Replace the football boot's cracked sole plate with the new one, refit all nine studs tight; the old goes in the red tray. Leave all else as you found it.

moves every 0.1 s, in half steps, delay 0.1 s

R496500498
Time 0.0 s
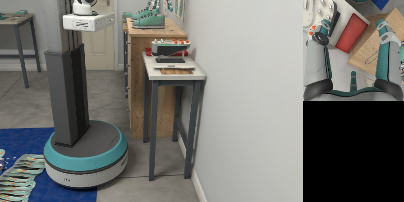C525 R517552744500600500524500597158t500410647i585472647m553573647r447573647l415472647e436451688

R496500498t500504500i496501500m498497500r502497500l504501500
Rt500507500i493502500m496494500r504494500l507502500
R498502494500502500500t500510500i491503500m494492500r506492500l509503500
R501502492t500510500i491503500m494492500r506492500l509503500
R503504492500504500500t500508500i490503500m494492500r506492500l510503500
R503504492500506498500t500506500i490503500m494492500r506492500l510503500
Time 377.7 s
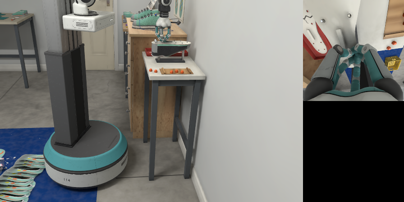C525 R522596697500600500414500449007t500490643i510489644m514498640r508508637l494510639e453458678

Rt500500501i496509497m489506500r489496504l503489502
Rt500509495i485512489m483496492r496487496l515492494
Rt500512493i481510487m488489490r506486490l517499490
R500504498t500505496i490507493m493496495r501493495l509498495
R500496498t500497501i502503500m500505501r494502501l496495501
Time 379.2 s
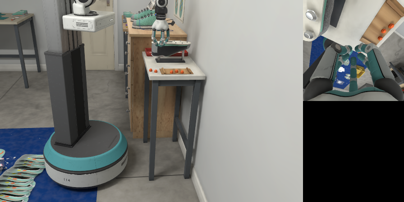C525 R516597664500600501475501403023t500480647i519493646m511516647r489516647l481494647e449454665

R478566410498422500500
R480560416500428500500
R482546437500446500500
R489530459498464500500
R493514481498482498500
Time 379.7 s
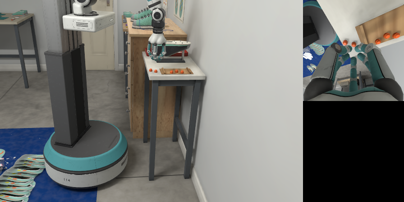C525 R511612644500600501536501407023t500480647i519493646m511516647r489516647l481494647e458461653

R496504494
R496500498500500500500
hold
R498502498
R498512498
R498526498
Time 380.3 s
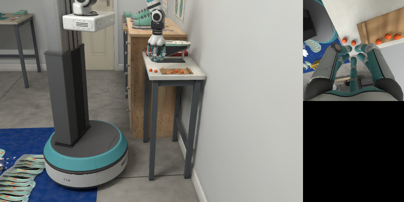C525 R511613642500600500541500409023t500480647i519493646m511516647r489516647l481494647e459462652

R496548500
R496564500
R498560498
R498546498
R496532498
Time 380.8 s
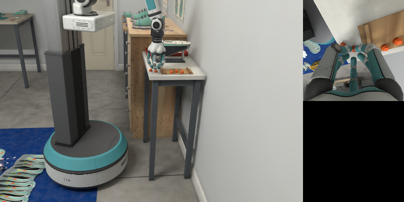C525 R511626642500600500541500409023t500480647i519493646m511516647r489516647l481494647e467470650

R496522500
R496512500
hold
R498504498
Rt500503500i498501500m498498500r501498500l503501500
R498506498t500505500i496502500m497496500r503496500l505501500
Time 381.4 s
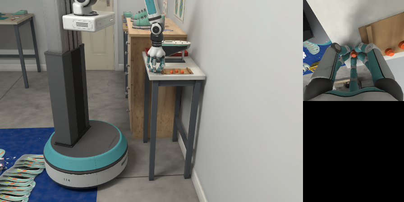C525 R511630642500600500541500409023t500480647i519493646m511516647r489516647l481494647e470474649

Rt500505500i496502500r503496500
Rt500501499i498501499m499498499r501498499l502501499
Rt500505496i493502495m495494495r504494495l508503495
Rt500509494i488504492m492489492r508490492l513504492
Rt500510495i487504492m492488492r508489492l513505492
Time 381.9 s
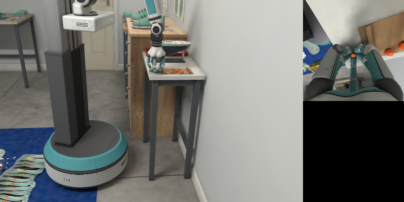C525 R511630642500600500541500409016t500484646i516495646m509513646r490513646l485495646e470474649

Rt500509496r508490493l513504493
hold
hold
R496500498
R496494498
R496484498
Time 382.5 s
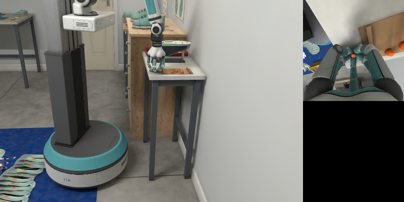C525 R511630642500600500540500409014t500485646i515495645m509512645r491512645l486496646e470474649

R498468500
R502444506500498500500
R507424517m491490493r508491493l513502492
R517420541500496500500
R529424566500492500500
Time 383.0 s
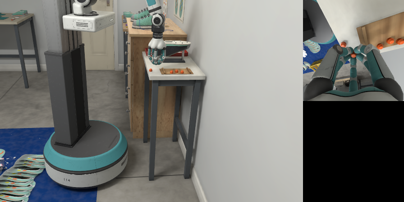C525 R512616645500600500542500409014t500485646i515495645m509512645r491512645l486495645e463466652

R537428579500492500500
R538430583502492500500
R538432585502492502500
R538434585502492500500
R542446589500492500500
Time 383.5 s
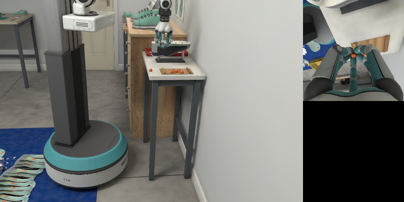C525 R523596668500600500549500413014t500485646i515495645m509512646r491512645l486495645e454457664

R543462595500492500500
R545482601502492500500
R547492604502492500500
R547498602502492500500
R543502595502492498500
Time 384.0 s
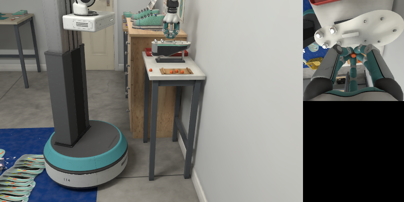C525 R536589696500600499555500417014t500485646i515495645m509512646r491512645l486495645e456460676

R533512574502494498500
R522520552502496500500
R510526527t500509494m492489492r509492494l513503493
R501526508500498498500
R498516498
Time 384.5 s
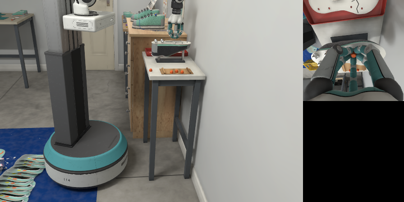C525 R543593711499600500559500419014t500485645i515495645m509512645r491512645l486495645e463468684

hold
R496502498
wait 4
R498502498
R498504498
R496506498
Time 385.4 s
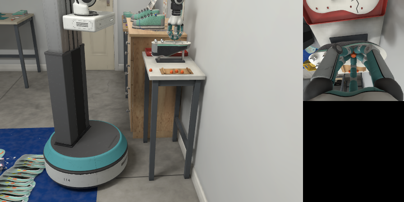C525 R543595711500600500559500419014t500485645i515495645m509512645r491512645l486495645e464469685

R496506498
R496506498
hold
hold
hold
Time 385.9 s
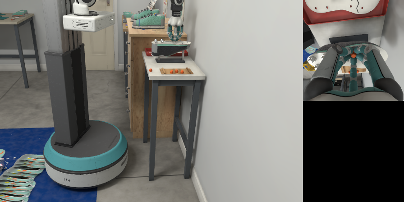C525 R543596711500600500559500419014t500485645i515495645m509512645r491512645l486495645e464469685

R498504498t500515491i479507487m486482485r513484487l522505486
R498506498i480506487m487482486l521505486
Rt500505497i493502496m495494496r505495496l507502496
Rt500499500i501500500m500501500r500501500l499500500
Ri501500500m501501500r500501500
Rt500499500i501500500m501501500r500501500l499500500
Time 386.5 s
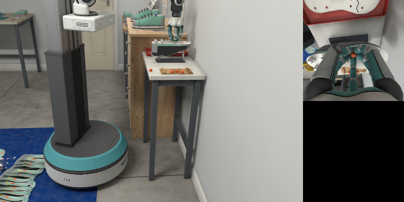C525 R543597711500600500559500419015t500484645i516494645m509513646r491512645l485495646e465470685

Ri501500500m501501500r500501500l499500500
Rt500497500i503499500m502502500r499503500l498499500
Rl497499500
Ri502500500l498499500
Rt500498500m501502500r498502500l498499500
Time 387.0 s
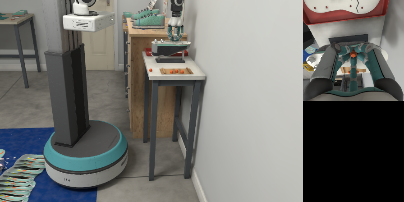C525 R543597711500600500559500419022t500481646i519494646m511515646r489515646l482494646e465470685

Rt500498501i501500501m501502501r498502501l498499501
Rm501502501
R496498498i501499501
R496496498t500499500l499500500
R496492498t500502500i498501500m499499500r501499500l502501500
R496490498t500505500i495502500m497496500r503496500l505502500
R498490498
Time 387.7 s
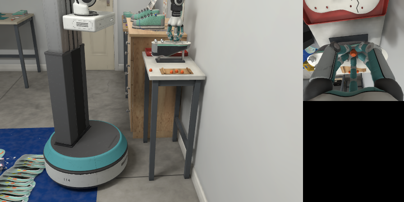C525 R543596711500600500559500419027t500478646i520493647m513517646r488517646l480493647e464469685

R498494500t500505500i495502500m497496500r503496500l505502500
Rt500505500i495502500m497496500r503496500l505501500
R496498498t500503499i495501498m497497498r502496498l505501498
Rt500511494i483505490m490486491r510486491l517505490
R496504498t500501500i499500500m500499500r500499500l501501500
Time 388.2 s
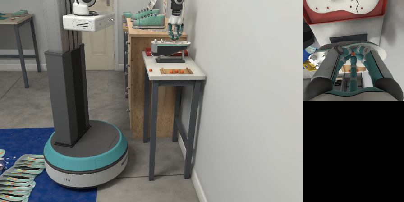C525 R543595711500600500559500419012t500486646i513496647m508511646r492512646l487496647e464468685

R496510498t500503499i494502498m497496498r503496498l505502498
R496516498i495502497l505502497
R496520498
R496522498
R496524498
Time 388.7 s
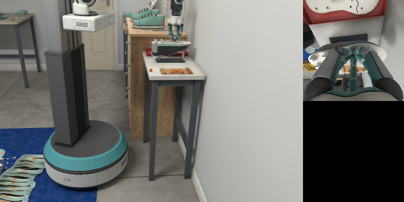C525 R543595711501600500559500419006t500488645i510496645m506509645r493509645l490496645e464469685

hold
hold
R496518498t500502499i498501499m499498499r501498499l503501499
R496512498t500501500i500500501m500500501r501500500l501500500
R496500496t500499500i501500500m500501500r500501500l499500500
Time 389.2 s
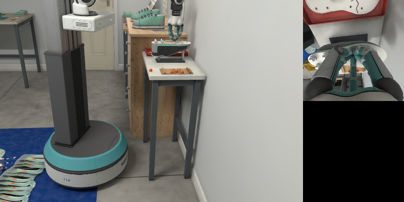C525 R543595711500600500559500419006t500488646i510496645m506509644r493509645l489496645e465469685

R494488494i501500500m501501500r500501500
R485474481500506500500t500499500r499501500
R473466462500512500500t500496500i504499500m503503500r498503500l496499500
R458476437502520500500t500494500i506499501m504505501r497505501l494498501
R446492416502528500500i506499501r497505501
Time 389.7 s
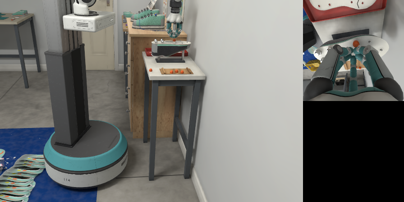C525 R539590706500600500554500416013t500485646i513495645m508511645r492511645l486495645e461465682

R439500403500534500500m503504501
R437502399498534500500t500499501m501502501r498502501l498500501
R437508399498534500500i502499501
R437518401500534500500
R438536405500536502500
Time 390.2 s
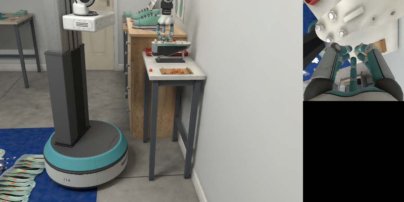C525 R523591680501600500525500403023t500481647i518494646m511516646r489516646l482494647e451455671

R442550410500536502500
R444562414500534500500
R446566416498534500500
R449562422498532500500
R457554433500528500500
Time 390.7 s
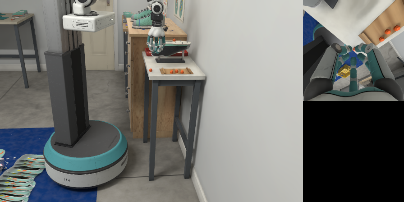C525 R509606656500600500492500400023t500481647i519494647m511516646r488516647l481494647e452456660

R467538452500518500500
R480524471498510500500
R489512487498506500500
hold
hold
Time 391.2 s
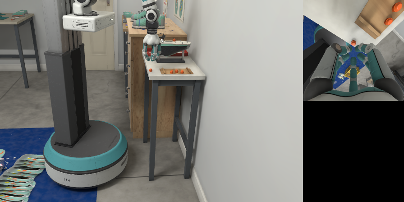C525 R503613647500600500478500402023t500481647i519494647m511516646r488516647l481494647e456459654

R498500498
R498502498
R498514498
R498530498
R498550498
R498566498
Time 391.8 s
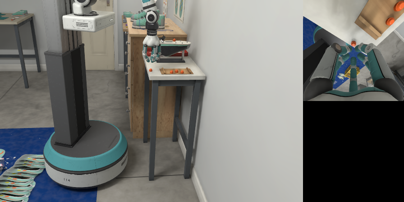C525 R503616647500600500478500402023t500481647i519494647m511516646r488516647l481494647e458461653

R498560498
R498544498
R496528498
R498520498
hold
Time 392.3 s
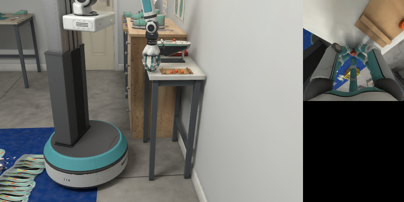C525 R503629647500600500478500402023t500481647i519494647m511516646r488516647l481494647e468471652

Rt500499500
R496504498t500503500i497501500m498497500r502497500l503501500
Rt500505500i495502500m497496500r503496500l505501500
hold
R498506500t500503498i496501497m497496497r503496497l505501497
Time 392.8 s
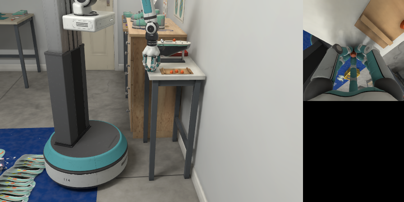C525 R503630646500600500478500402018t500484647i516495647m510514647r490514647l484495647e468471651

Rt500506496i491503494m494492494r506491494l509503494
Rt500509494i488504492m492488491r508488491l513504491
hold
Rl512504493
Rm493490493
hold
